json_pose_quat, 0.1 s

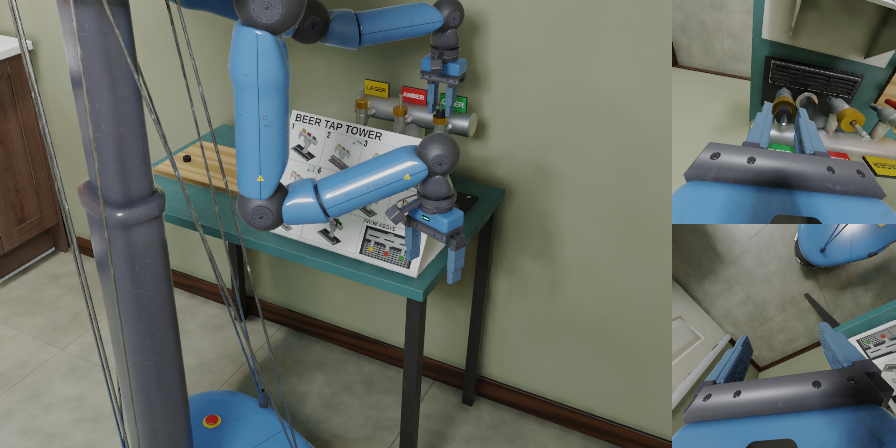R 290 -401 186, 1 -1 -100, 0 100 -1, 94. L 673 -52 288, 0 0 -100, -34 94 0, 33. Base. Camera -616 -1202 969, 55 66 -50, 76 -64 -1
{"right": {"position": [0.290, -0.401, 0.186], "rotation": [0.007, 0.000, 1.000, -0.006], "gripper": 0.094}, "left": {"position": [0.673, -0.052, 0.288], "rotation": [0.000, 0.174, -0.985, -0.002], "gripper": 0.033}, "base": [0.000, 0.000, 0.000]}

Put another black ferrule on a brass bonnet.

{"right": {"position": [0.290, -0.401, 0.187]}, "left": {"position": [0.673, -0.050, 0.310]}}
